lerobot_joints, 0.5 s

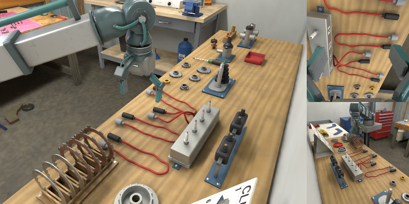R joints 54 104 146 146 0 -104 -54, 481 -590 1078, 0 0 -100, 0 100 0, 96. Torso joints 634. Base. Camera -3 -821 1438, 76 30 -58, 37 -93 0
{"j1.pos": 53.8, "j2.pos": 103.9, "j3.pos": 146.5, "j4.pos": 146.5, "j5.pos": 0.0, "j6.pos": -103.9, "j7.pos": -53.8, "grip.pos": 100, "t1.pos": 634.1, "forward.pos": 0.0, "left.pos": 0.0, "turn_left.pos": 0.0}

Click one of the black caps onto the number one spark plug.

{"j1.pos": 52.0, "j2.pos": 102.4, "j3.pos": 153.7, "j4.pos": 153.7, "j5.pos": 2.9, "j6.pos": -102.3, "j7.pos": -58.5, "grip.pos": 90, "t1.pos": 634.1, "forward.pos": -0.5, "left.pos": 0.1, "turn_left.pos": 0.0}
